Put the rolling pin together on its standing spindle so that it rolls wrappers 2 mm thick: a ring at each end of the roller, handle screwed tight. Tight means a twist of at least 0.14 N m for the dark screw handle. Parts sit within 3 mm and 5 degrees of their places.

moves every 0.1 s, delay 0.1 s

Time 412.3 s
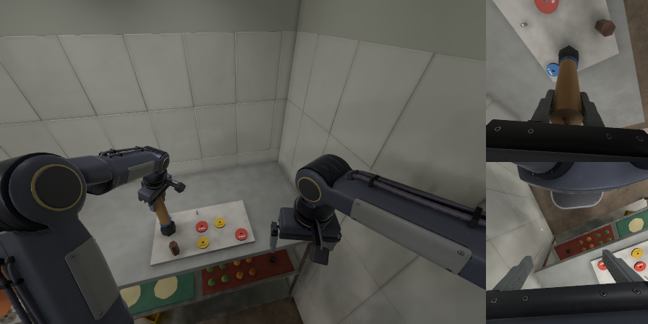C538 R534612308500600500400500507110e581538247 L421640365475597508467500406039e432544291

hold
hold
L501498499
L503489498
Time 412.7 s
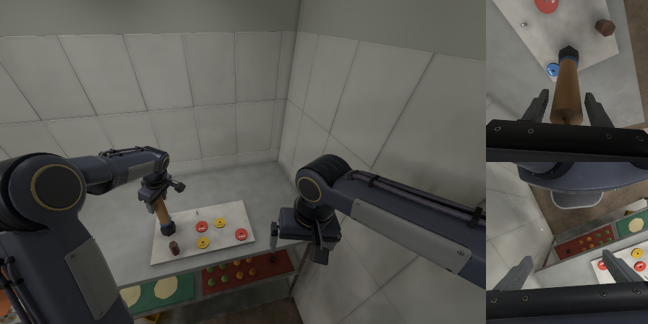C538 R534612308500600500400500507110e581538247 L421640365475597508467500406057e432544291

L505477497500500500506
L506466496
L505461495500500499500
L496466500498502495500
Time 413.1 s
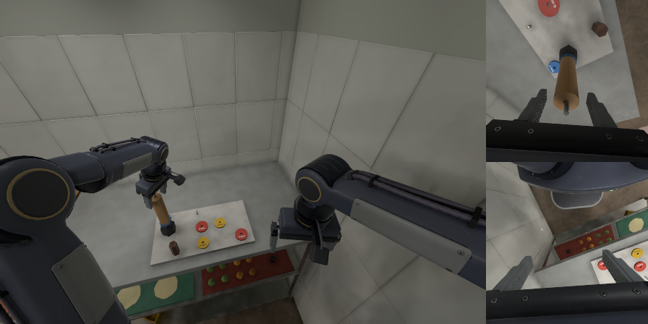C538 R534612308500600500400500507110e581538247 L423629364476597508467500406063e432543287

L484477508496503491500
L474498515494504487500
L470516519493505485500
L471527518493506485500
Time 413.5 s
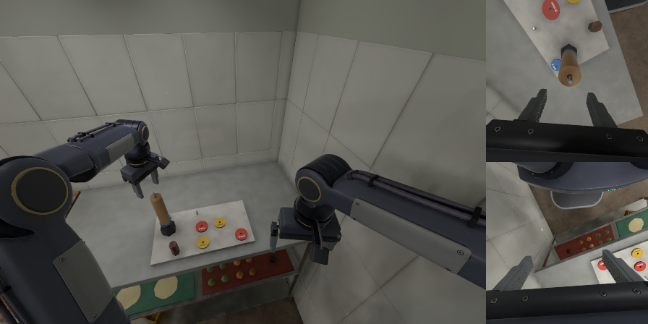C538 R534612309500600500400500507110e581538248 L416623368491600502462499407063e429544289

L477532516493506485500
L486536513493505484500
L494538511493505484500
L501541508493505485500
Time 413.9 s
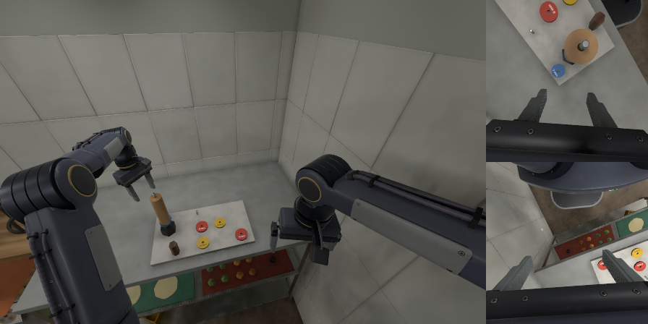C538 R534612308500600500400500507110e581538247 L407638375515598491454499411063e422558306

L507544505492505486500
L511546503491505485500
L513545503492505486500
L513542501494504489500
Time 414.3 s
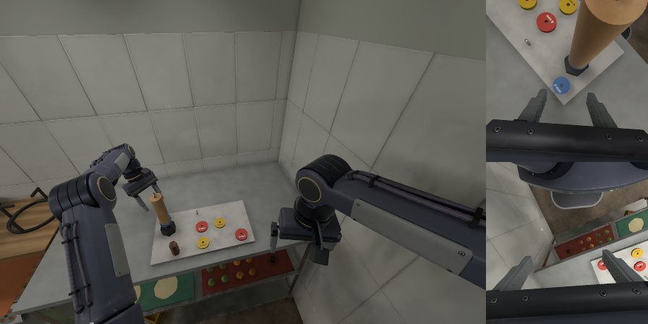C538 R534612308500600500400500507110e581538247 L410657378536591477447499415063e415578319

L512537498496503492500
L509528496498502496500
L506518497
L504509498500500500500
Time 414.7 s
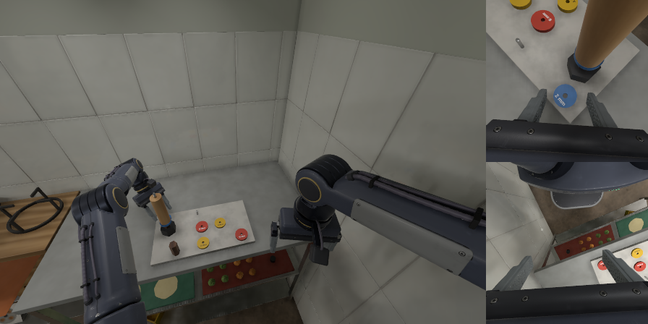C538 R534612308500600500400500507110e581538247 L415672378543585470444500417063e414593326

hold
hold
hold
L503504498
L504508498501500499500
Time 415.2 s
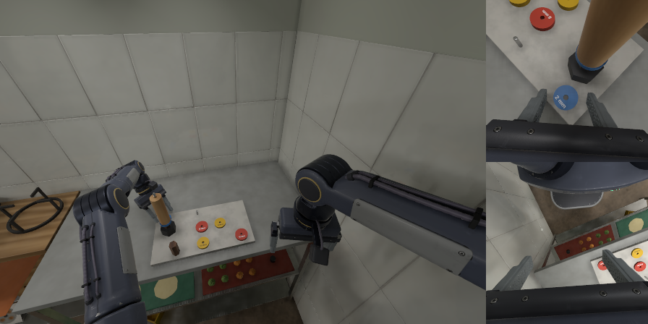C538 R534612308500600500400500507110e581538247 L415674377543585470444500417063e414594326

L504509497
L503506497
L502503498
L501501499500500500460
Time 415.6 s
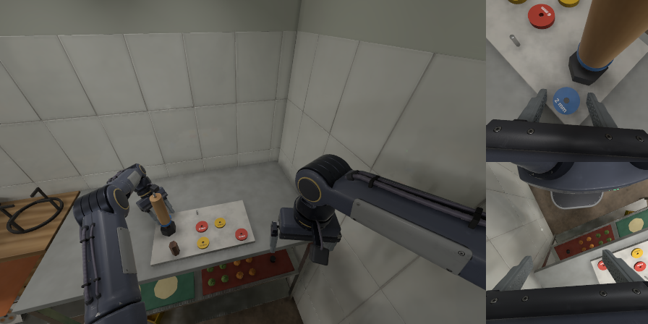C538 R534612308500600500400500507110e581538247 L416677377544585471444501417063e413595326

L501500499500500500460
L501500499499499501460
hold
L500499499500500500460
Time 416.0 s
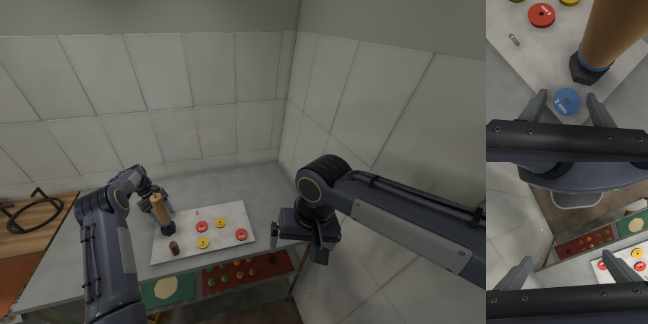C538 R534612308500600500400500507110e581538247 L417678377544585471444500417057e414595326

L500498499500500500460
L501499499500500500490
L501499499500500500490
L501499499500500500490
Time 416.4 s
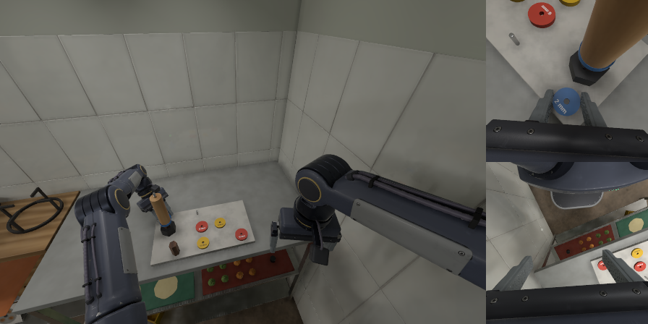C538 R534612308500600500400500507110e581538247 L417678377544585470444500417043e414595327

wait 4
L498488499
L495476499500498500500
L488465500500495500500
L481460500500492500500
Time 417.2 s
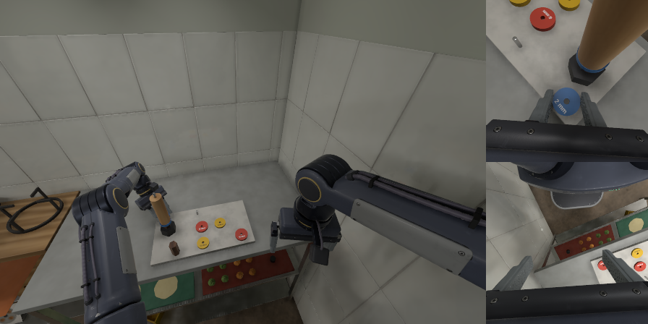C538 R534612308500600500400500507110e581538247 L416673377544585471445500416043e413593326

L481454500500489500500
L486450499500488500500
L494448498500488500500
L503448496500488500500
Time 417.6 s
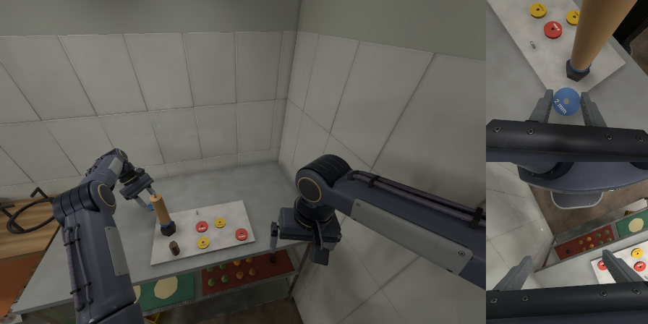C538 R534612308500600500400500507110e581538247 L408654377548585478459500409043e411585320

L509447495500487500500
L513448494500487500500
L518451490500487500500
L522455486500488500500e506463468
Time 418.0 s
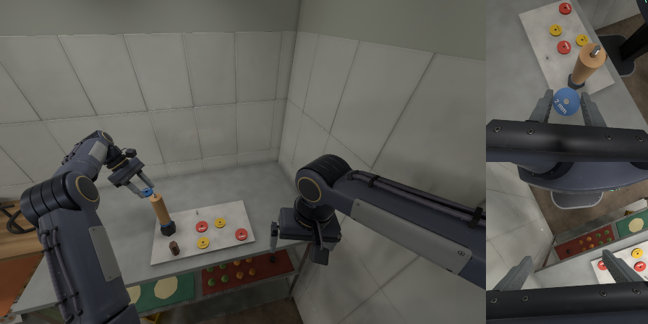C538 R534612308500600500400500507110e581538247 L411632376551585488477500403043e412570312

L525467479500490500500e506465465
L526482475500493499500e508469467
L522493478e507479475
L514500484500499500500
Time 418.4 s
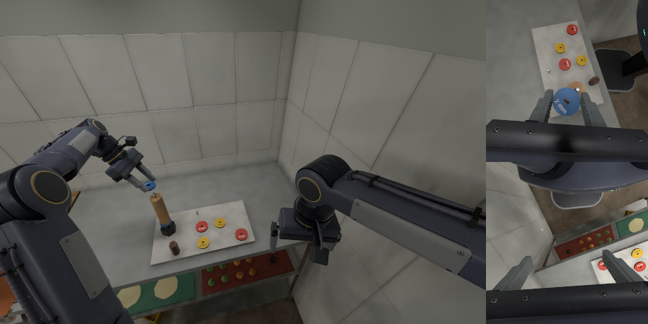C538 R534612308500600500400500507110e581538248 L421618368553585496492500400043e416555297

L507502491
hold
hold
hold
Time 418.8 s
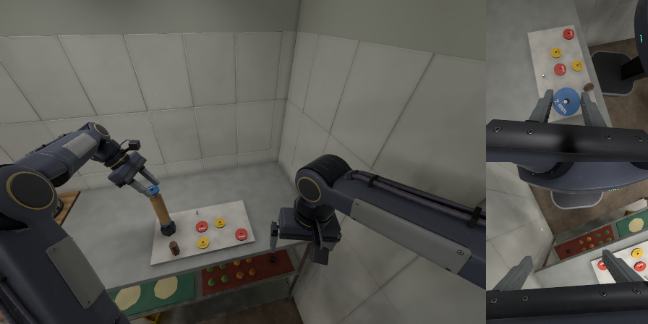C538 R534612308500600500400500507110e581538248 L425618364553585496493500400043e417551293

L500500500
L500503500
L501505500
L501505499
L500504499
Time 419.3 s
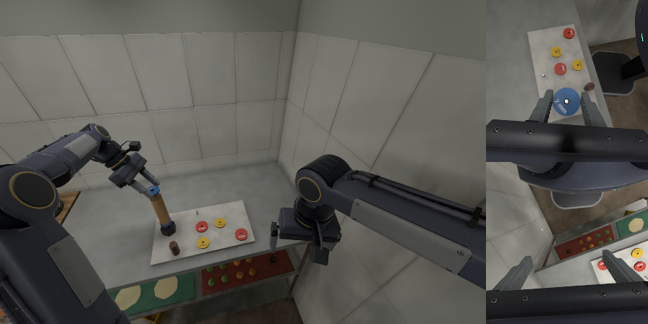C538 R534612308500600500400500507110e581538247 L425620364553585496493500400043e417552294

L500504499
L501505499
L501505498
L500505498
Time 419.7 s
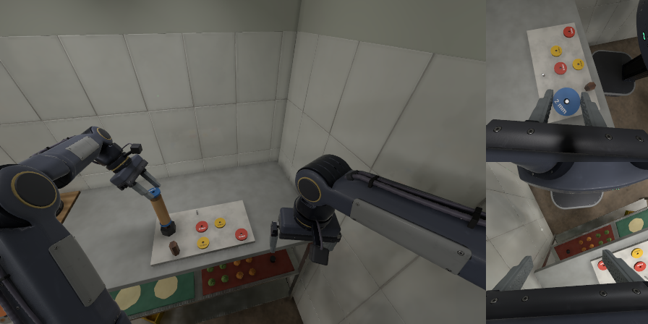C538 R534612308500600500400500507110e581538247 L425622364553585496493500400043e416552294

L500504499
L501505499
L501505499
L500505499
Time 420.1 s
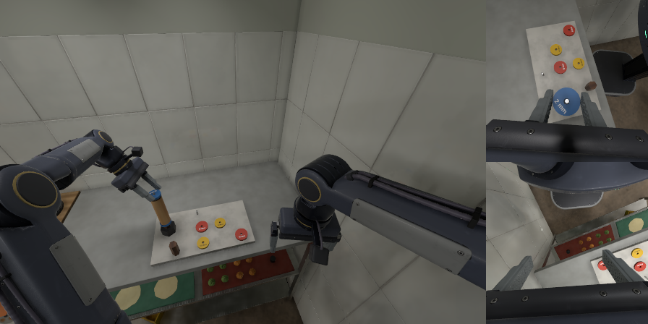C538 R534612308500600500400500507110e581538247 L425625364553585496493500400043e416553294

L501504499
L501504499
L501499499
hold
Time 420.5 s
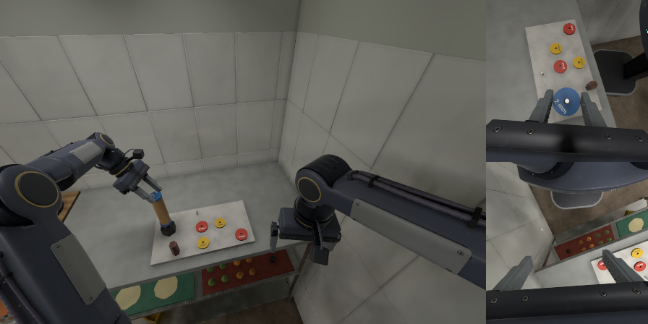C538 R534612308500600500400500507110e581538248 L425626364553585496493500400043e416553295

hold
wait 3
L500499499500500500517
hold
hold
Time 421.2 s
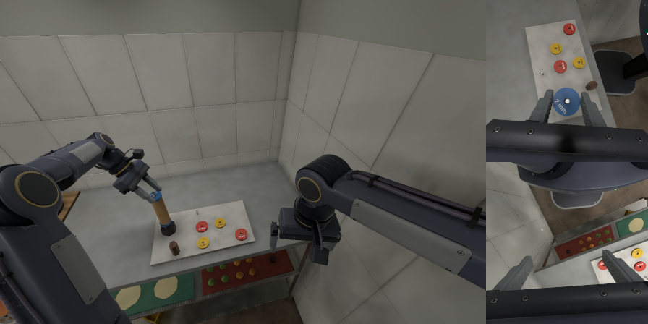C538 R534612308500600500400500507110e581538247 L425626364553585496493500400043e416553295

hold
L501499499500500500486
L499494499
L496485498500501501500
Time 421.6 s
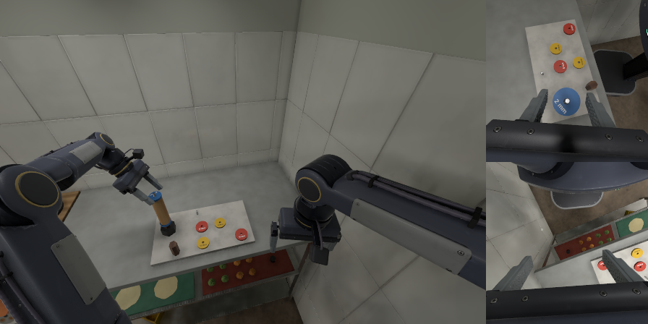C538 R534612308500600500400500507110e581538247 L425626364553585496493499400060e416553295

L503479492501502503500
L516477485501504506500
L524490478501506509500
L525511473502508511500
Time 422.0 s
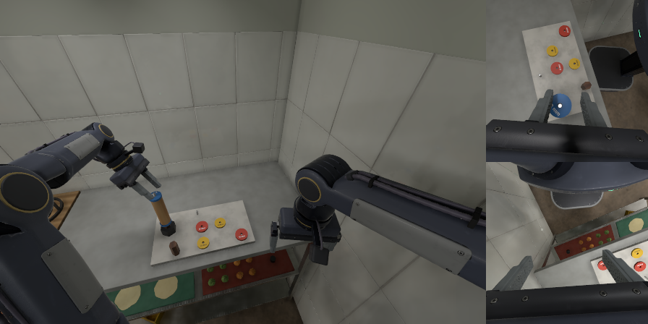C538 R534612308500600500400500507110e581538247 L428618360547588495488500401043e418549290

L521528472503509512500
L516535474503509512500
L511540478503509512500
L506543481503510512500
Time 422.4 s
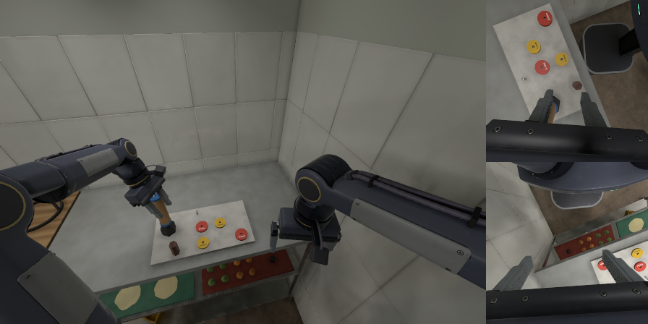C538 R534612308500600500400500507110e581538248 L436631349530595493475501403043e422544282

L502544485504510513500
L500544487505510513500
L499541489505509512500
L498538491505508510500
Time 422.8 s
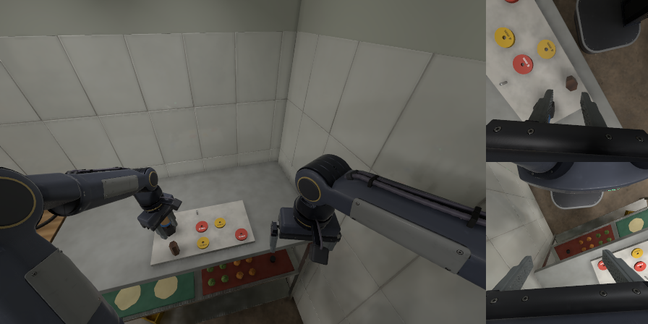C538 R534612308500600500400500507110e581538248 L437651343510599496461500408043e424544283

L498530494503506508500
L499522496502503505500
L499512498501501502500
L500504498
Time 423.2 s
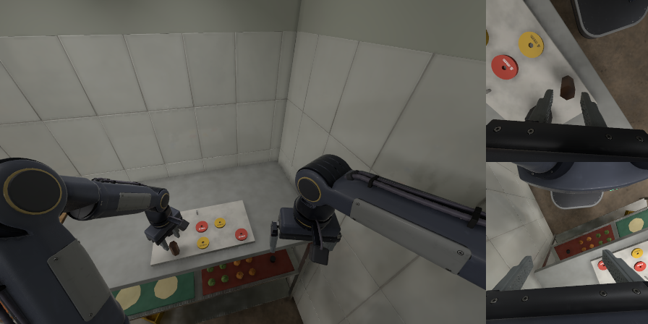C538 R534612308500600500400500507110e581538248 L436663341500600499454500411043e426546290

hold
hold
L500500500
L500506500501501500500
L500513499501502500500
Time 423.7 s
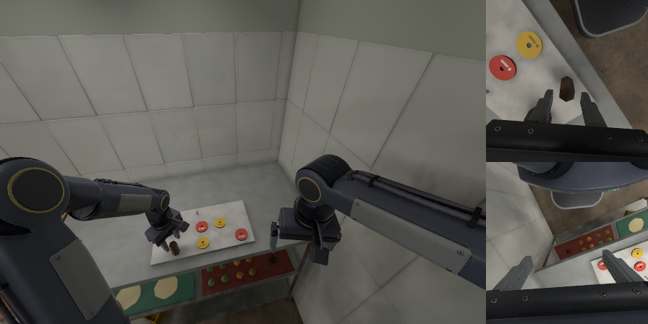C538 R534612308500600500400500507110e581538248 L436664341500600500454500411043e426546291

L500517499
L500518499
L500515499
L500509499
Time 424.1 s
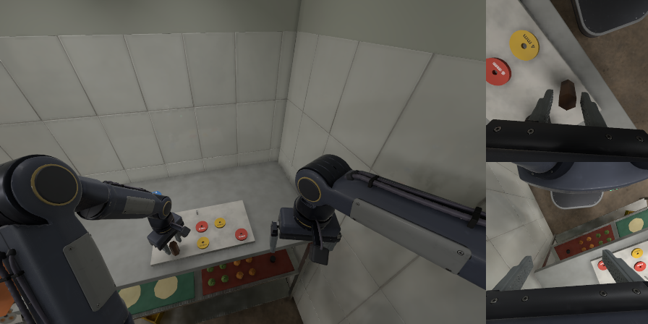C538 R534612308500600500400500507110e581538248 L436671341500600500453500412043e427549296

L501504499
L501502499500500500460
L500500499500499500460
L500499499500499500460
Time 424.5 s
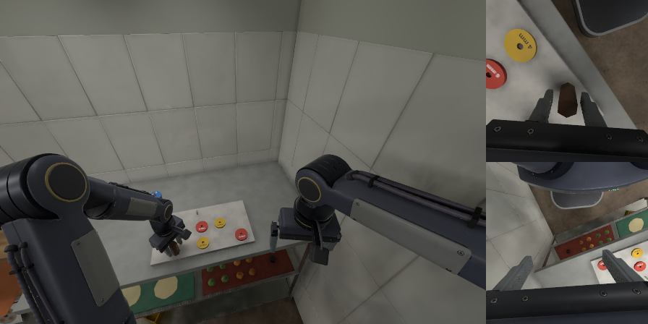C538 R534612308500600500400500507110e581538248 L437674341500600500453500412043e427550298

L500499499
L500499499500500500460
hold
hold
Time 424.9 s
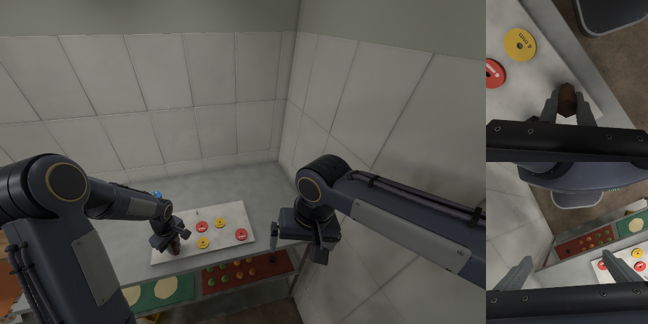C538 R534612308500600500400500507110e581538248 L436674341500600500453500412024e427550298

hold
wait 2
L501489500500499500500
L501478501500497500500
L502468503500492500500
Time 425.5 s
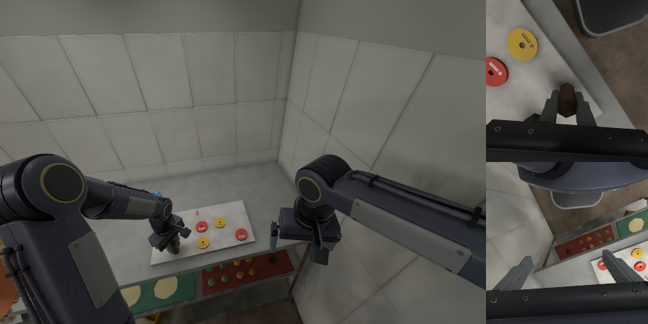C538 R534612308500600500400500507110e581538247 L437671341500600500455500411024e427549297

L503462506500487501500
L503458509500484500500
L502457509500483500500
L500455509500482500500
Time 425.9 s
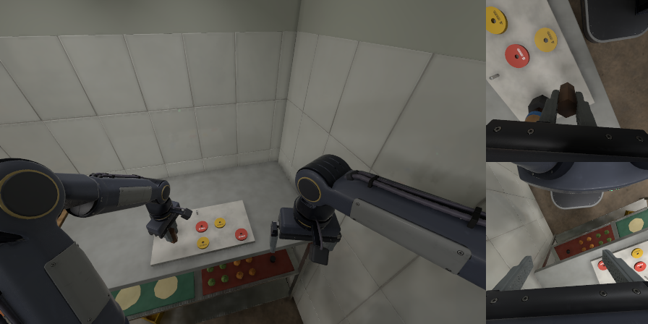C538 R534612308500600500400500507110e581538248 L437654344500600500473500404024e428544288

L498455508500483500500
L495454508500483500500
L492453508500483500500
L489453509500483500500
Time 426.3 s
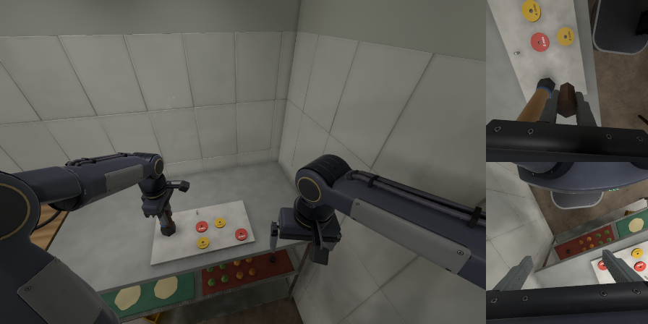C538 R534612308500600500400500507110e581538248 L436634348500600500499500400024e428541279

L486455510500483500500
L484461513500483500500
L483470517500483500500
L482482522500484500500
